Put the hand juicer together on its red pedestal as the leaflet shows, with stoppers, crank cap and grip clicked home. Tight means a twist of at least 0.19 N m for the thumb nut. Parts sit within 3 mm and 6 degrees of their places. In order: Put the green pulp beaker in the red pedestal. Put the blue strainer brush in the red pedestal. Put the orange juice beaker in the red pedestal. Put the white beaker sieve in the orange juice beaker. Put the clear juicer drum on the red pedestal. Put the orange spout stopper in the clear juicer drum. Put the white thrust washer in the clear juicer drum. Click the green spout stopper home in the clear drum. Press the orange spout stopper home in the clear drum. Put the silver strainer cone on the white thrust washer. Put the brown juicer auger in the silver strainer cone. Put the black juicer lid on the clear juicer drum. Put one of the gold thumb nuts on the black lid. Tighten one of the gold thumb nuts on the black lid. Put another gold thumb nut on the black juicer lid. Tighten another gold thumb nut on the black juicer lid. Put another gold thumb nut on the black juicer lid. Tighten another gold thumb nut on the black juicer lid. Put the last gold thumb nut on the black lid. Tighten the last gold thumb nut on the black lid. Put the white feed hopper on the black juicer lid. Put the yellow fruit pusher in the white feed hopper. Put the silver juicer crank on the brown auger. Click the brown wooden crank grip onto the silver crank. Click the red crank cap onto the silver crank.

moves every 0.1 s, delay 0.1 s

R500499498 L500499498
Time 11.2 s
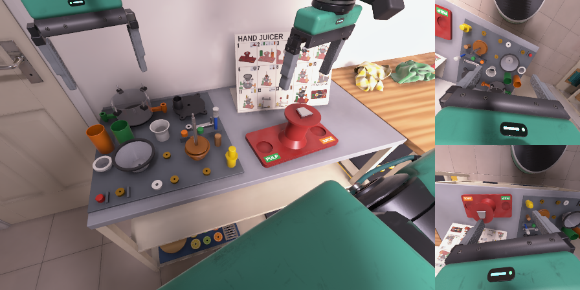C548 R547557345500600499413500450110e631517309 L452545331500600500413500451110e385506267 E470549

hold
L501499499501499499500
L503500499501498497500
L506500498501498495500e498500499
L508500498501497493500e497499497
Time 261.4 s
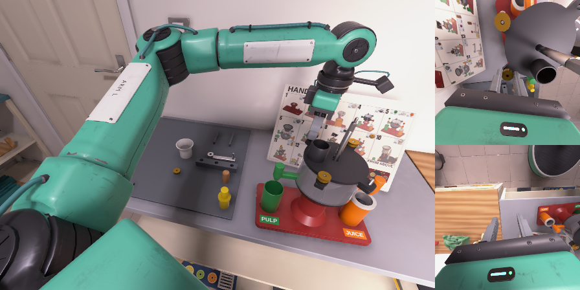C540 R650555268500600499401500512042e646533181 L564578352501600499446500416025e470532363 E536540

L498503500500536500500e503506501
L499502500500549500500
L499501500500554500500
L499501500500555500500e502510502
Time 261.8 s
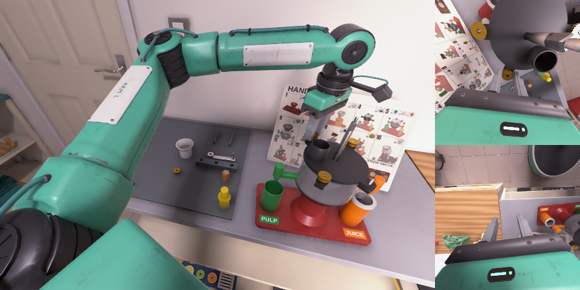C540 R650555268500600499401500512042e646533181 L564579352501600500407501464025e471536364 E536540

L499501500500555500500
L499501500500555500500e503507501
L499501500500555500500
L499501500500554500500
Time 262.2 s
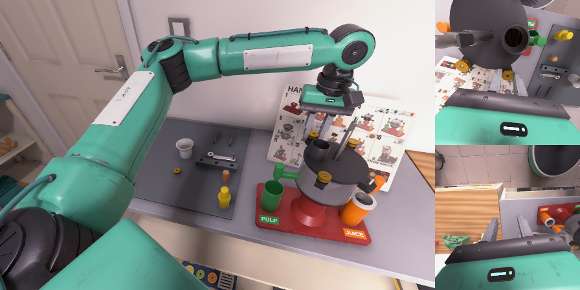C540 R650555268500600499401500512042e646533181 L564579352502600500411502545025e471538364 E536540

L499501500500556500500e503508501
L498501499500555500500
L498501499500554500500
L498501499500555500500e502507501
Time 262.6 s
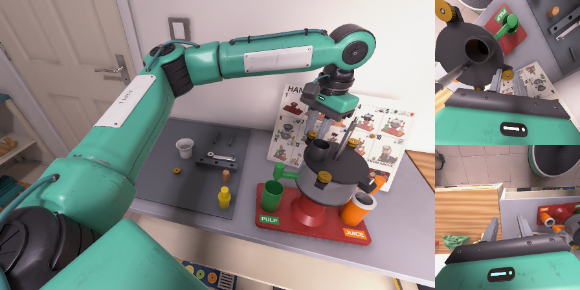C540 R650555268500600499401500512042e646533182 L564579352502600500465501594025e472541365 E536540

L498501499500556500500
L498501499500555500500
L498501500500555500500e503504500
L498501500500555500500
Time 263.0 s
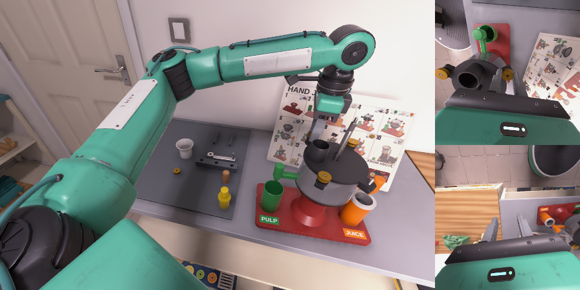C540 R650555268500600499401500512042e646533181 L564579351502600499555500584025e473544365 E536540

L498501500501555500500
L498501500501554500500
L498501500500555500500e503503500
L497501500500555500500
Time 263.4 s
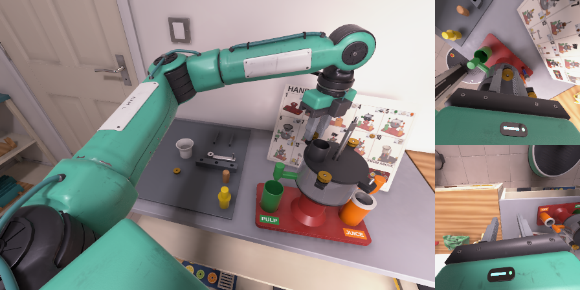C540 R650554268500600499401500512042e646533182 L564579351502600500597499524025e473546365 E536540

L497501500500555500500e500499500
L497501501500555500500e499492499
L498501501500555500500
L498501501500555500500e502503500
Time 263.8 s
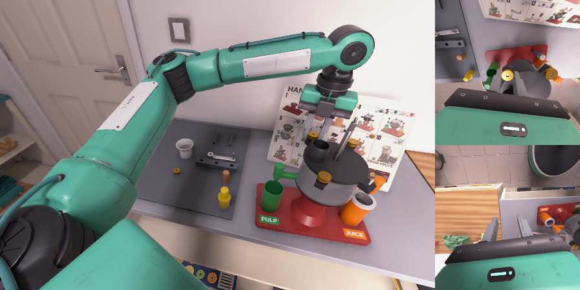C540 R650555268500600499401500512042e646533181 L564579351502600499583498444025e472544365 E536540

L498501501500555500500
L498501501501551500500
L498501501500531500500
L498500500500510500500
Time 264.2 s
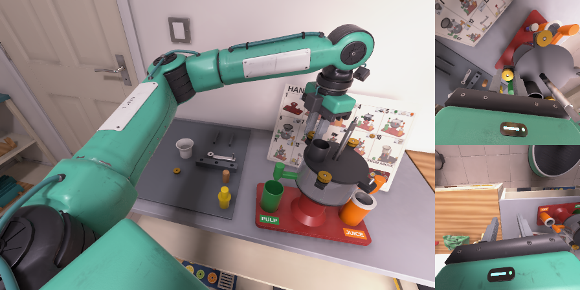C540 R650554268500600499401500512042e646533182 L563579352502600499510499400025e473546366 E536540

hold
L498500500500500500500
hold
L498501500500499500510
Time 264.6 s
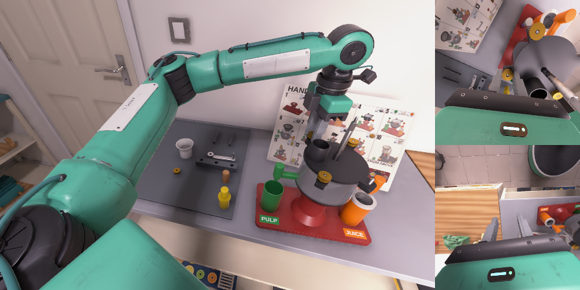C540 R650554268500600499401500512042e646533181 L563579352501600499506499400025e473546366 E536540

L498501500500497500500
L499499500500491500500
L499498500500473500500e501495499
L499499499500454500500
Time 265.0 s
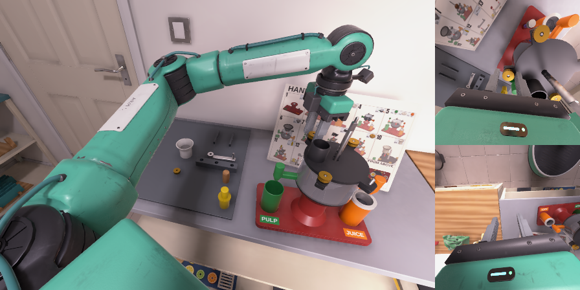C540 R650554268500600499401500512042e646533181 L563579352501600499519499402035e473546365 E536540

L499499499501446500500
L499499500501445500500e500494499
L498499500500445499500
L498499500500444499500e500494499
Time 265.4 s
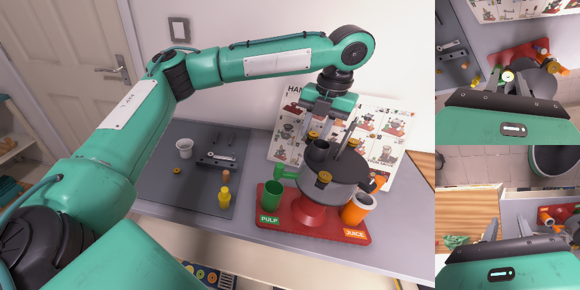C540 R650554268500600499401500512042e646533181 L564579352501600500584499446035e472544365 E536540

L499499499500444500500
L499498499500445500500
L499500500500445500500e500494499
L498500500500444500500
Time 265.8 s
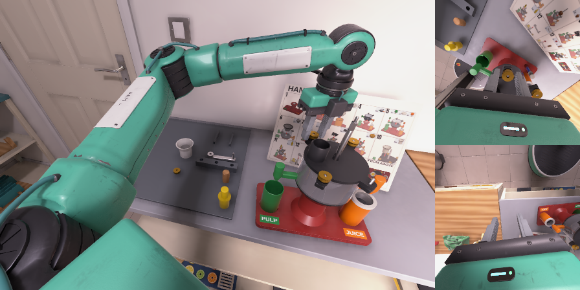C540 R650554268500600499401500512042e646533181 L564579352501600500596499528035e472541365 E536540

L498498500500445500500
L499499499500445499500e500495499
L499499499500444499500
L498499500500444500500e501493498
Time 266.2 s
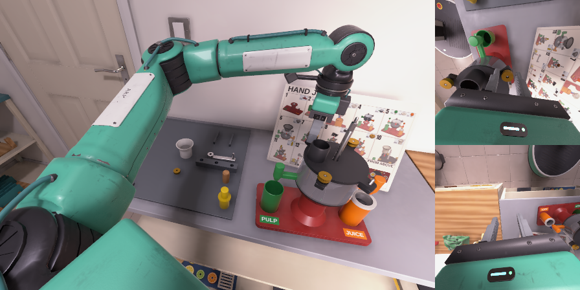C540 R650555268500600499401500512042e646533181 L564579351502600500542499591035e471539364 E536540

L499499500500444500500
L499499499500444500500e501492498
L498499499499445500500
L499498500500445499500
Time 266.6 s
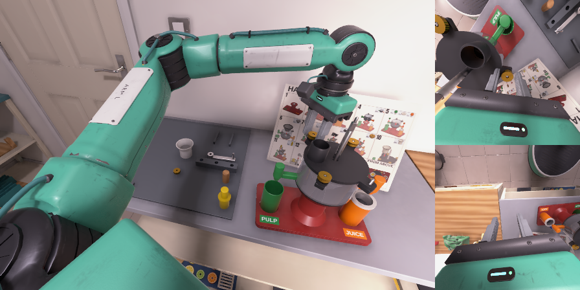C540 R650555268500600499401500512042e646533181 L564579351501600500459501591035e471535364 E536540

L499499500500445499500e500493498
L499500500500445500500
L498499500500444500500e501491497
L499499500500445500500
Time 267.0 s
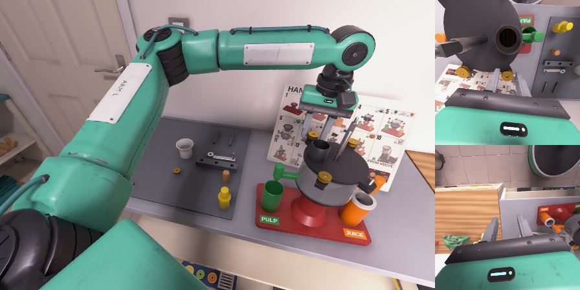C540 R650555268500600499401500512042e646533181 L564579352501600500402501518035e470531362 E536540

L498499499500445500500e500491497
L499499499500444499500
L499499500500444499500e500489496
L498499500500448500500
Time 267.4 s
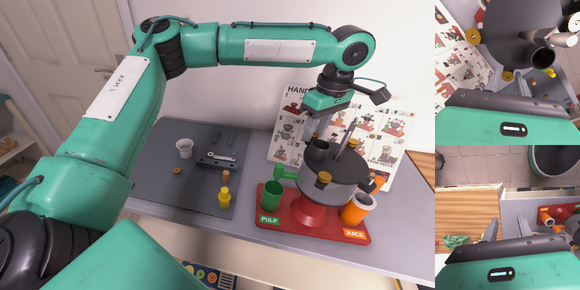C540 R650555268500600499401500512042e646533181 L564579351501600499415501447035e470528362 E536540

L498498500500468500500
L499499500500489500500
hold
hold
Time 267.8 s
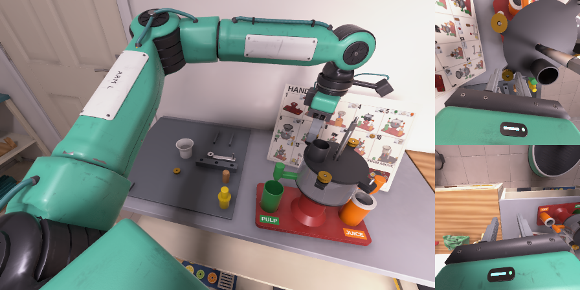C540 R650555268500600499401500512042e646533181 L564579352501600499443500418035e470524360 E536540

L498499499500505499481
L498499499500512499500
L498499500500530500500
L499499500500548500500e503509503
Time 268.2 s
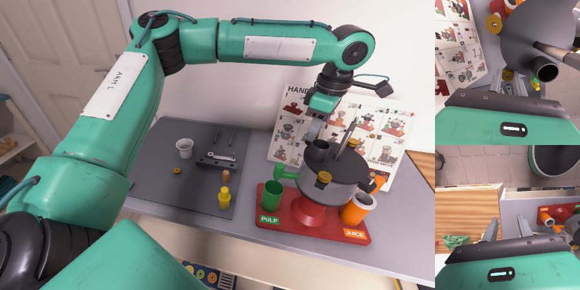C540 R650555268500600499401500512042e646533181 L564579351502600499431501427024e470525361 E536540

L499499500500556500500
L499499500500557500500
L499499500500557500500e502509502
L499499500500558500500
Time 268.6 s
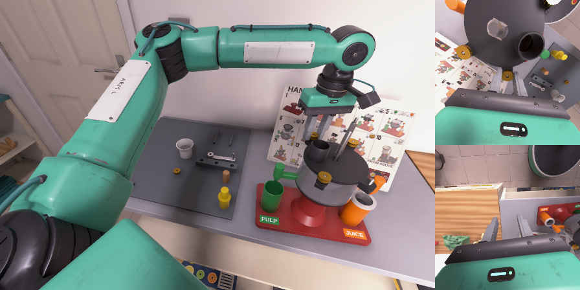C540 R650555268500600499401500512042e646533181 L564579351501600499401501515024e470530362 E536540

L499499500500558500500
L498499500500558500500e501511503
L498499500500557500500
L499499500500558500500e502509502
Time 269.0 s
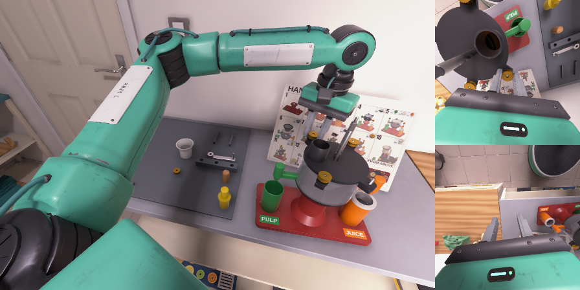C540 R650555268500600499401500512042e646533181 L564579351501600500439501580024e471534363 E536540

L499499500500559500500
L499499500500558500500e503508501
L499499500500558500500
L499499500500558500500e502507501
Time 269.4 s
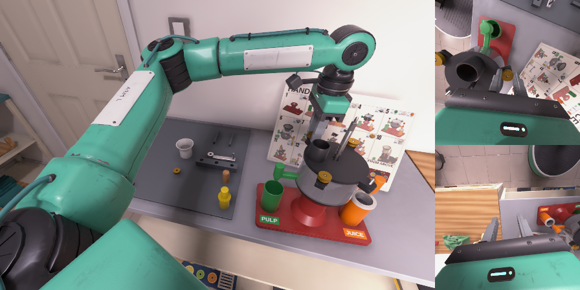C540 R650554268500600499401500512042e646533181 L564579352501600500535500594024e471538364 E536540

L499499500500557500500
L499499500500557500500
L499499500500558500500e502507501
L499499500500558500500
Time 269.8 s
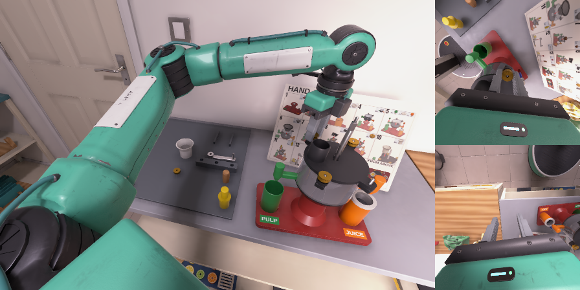C540 R650554268500600499401500512042e646533181 L564579351501600500590499543024e472541365 E536540

L499499500500558500500e501507501
L499499500500558500500
L499499500500558500500e503504500
L499499500500558500500
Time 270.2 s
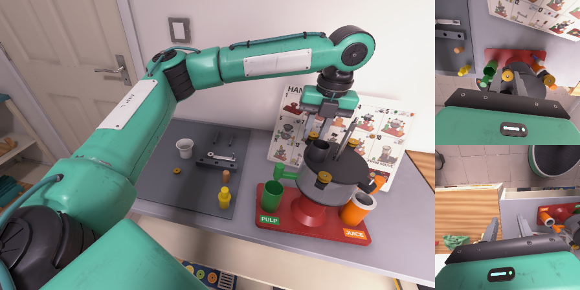C540 R650555268500600499401500512042e646533181 L564579352501600500590499457024e473544365 E536540

L499499500500558500500
L499499500500554500500e503504500
L499499500500534500500
hold
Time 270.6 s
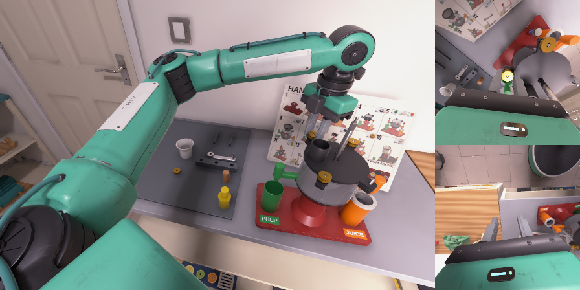C540 R650554268500600499401500512042e646533181 L564579351501600500531499405024e473545365 E536540

hold
hold
L499499500500497500511
L499499500500490500500
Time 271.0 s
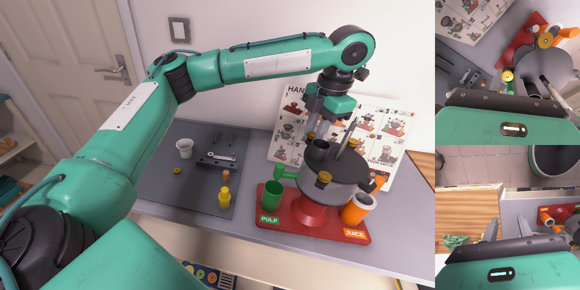C540 R650554268500600499401500512042e646533181 L564579352501600499528499404025e473545365 E536540

L499499500500471500500
L498499499500452500500e500495499
L498499499500443499500
L498499500500443499500
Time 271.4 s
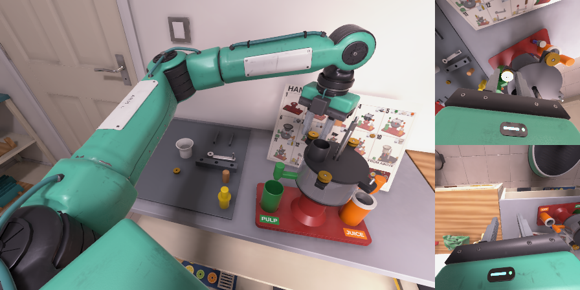C540 R650554268500600499401500512042e646533181 L564579351501600499573499431035e473544365 E536540

L498500500500443500500e502494499
L499499500500441500500
L499498499500442500500
L498500499500443500500e500495499
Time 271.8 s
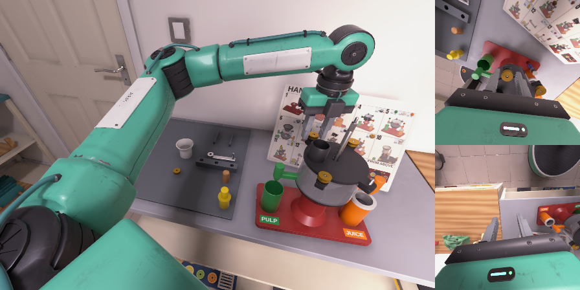C540 R650555268500600499401500512042e646533181 L564579352502600500599498513035e472542365 E536540

L498500500500442500500
L499499500500442500500e502492498
L499499499500442500500
L498498499500442500500
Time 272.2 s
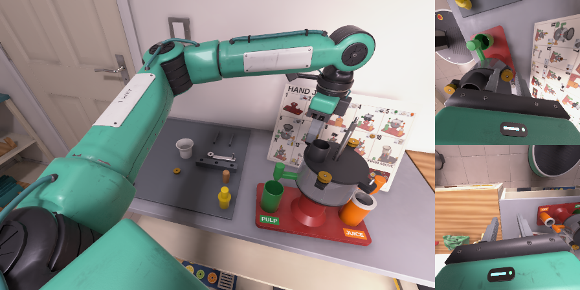C540 R650555268500600499401500512042e646533181 L564579351501600500543500590035e472538364 E536540

L498499500500442500500e500492498
L499499500500442499500
L499498499500443499500
L498499500500442500500e500493498
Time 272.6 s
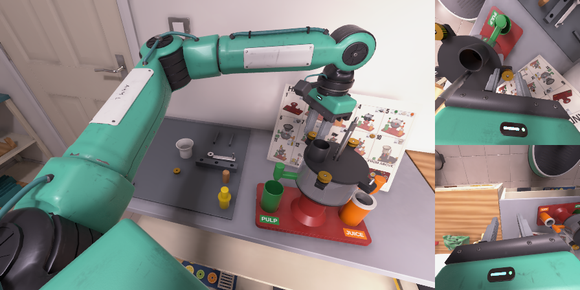C540 R650555268500600499401500512042e646533181 L564579351502600500467501594035e471536364 E536540

L498499500500442500500
L498499500500443499500e500492498
L498499500500442499500
L499499500500442500500e501491497
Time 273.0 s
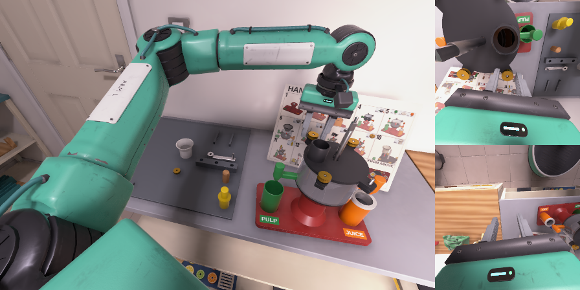C540 R650555268500600499401500512042e646533181 L564579352501600500406501534035e470532363 E536540

L499499499499442500500
L499499499500442499500e500491497
L498499500500443500500
L498499500500447500500e501490496
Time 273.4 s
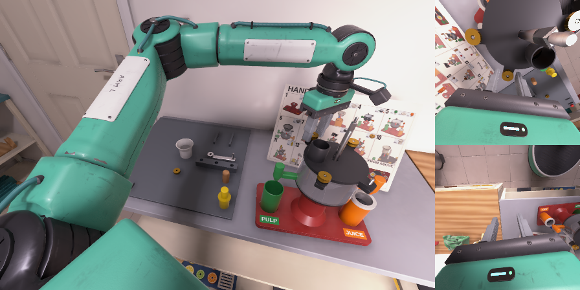C540 R650555268500600499401500512042e646533181 L564579351501600500415501448035e470528362 E536540

L498499500500467500500
L498499499500489500500
L499499500
hold
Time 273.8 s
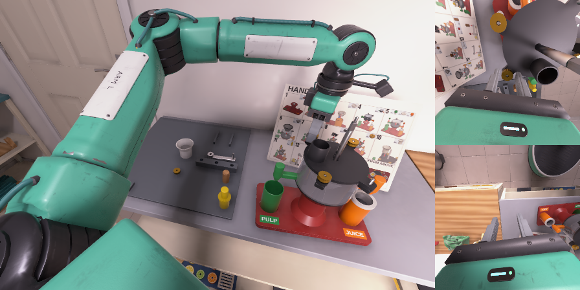C540 R650555268500600499401500512042e646533181 L564579351501600499442500418035e470525360 E536540

L499499500500501499481
L498499499500504499500
L498499500500510500500
L498499500500529500500
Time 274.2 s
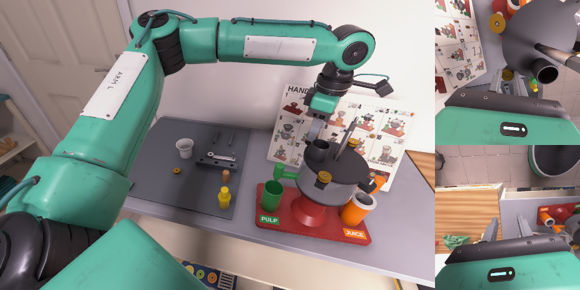C540 R650555268500600499401500512042e646533181 L564579351502600499438501421025e470525361 E536540

L498499500500549500500e503509503
L499499500500556500500
L499499500500558500500
L499499500500558500500e503512503
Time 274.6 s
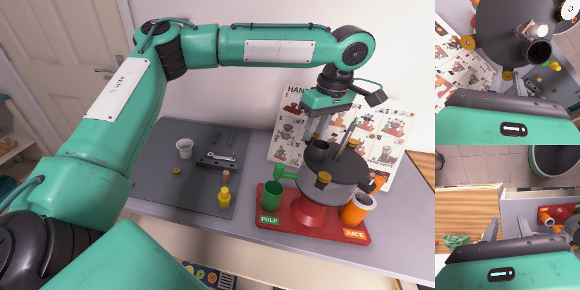C540 R650555268500600499401500512042e646533181 L564579351501600499402501482025e470528362 E536540

L498499500500557500500
L498499500500557500500e502509502
L499499500500558500500
L499499500500557500500e503509502
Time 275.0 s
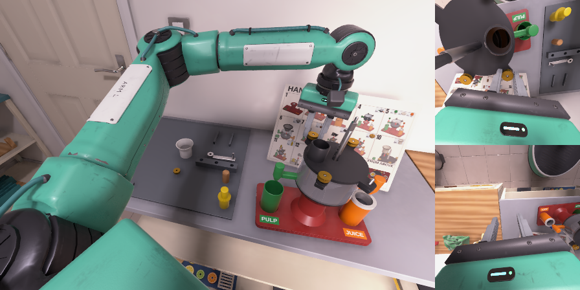C540 R650554268500600499401500512042e646533181 L564579352501600500431501573025e471534363 E536540

L499499500500558500500
L499499500500558500500e504507501
L499499500500557500500
L499499500500557500500
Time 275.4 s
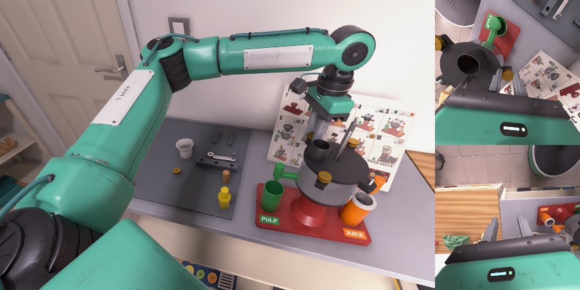C540 R650555268500600499401500512042e646533181 L564579352501600500512500599025e471537364 E536540

L499499500500558500500e502507501
L499499500500559500500
L499499500500558500500
L499499500500558500500e502507501
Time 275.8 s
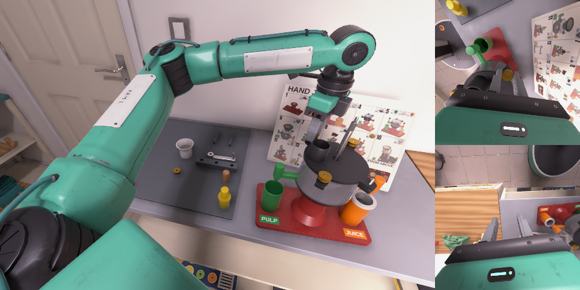C540 R650554268500600499401500512042e646533181 L564579352501600500585499552025e472541365 E536540

L499499500500557500500
L499499500500557500500e501507501
L499499500500558500500
L499499500500559500500e503504500
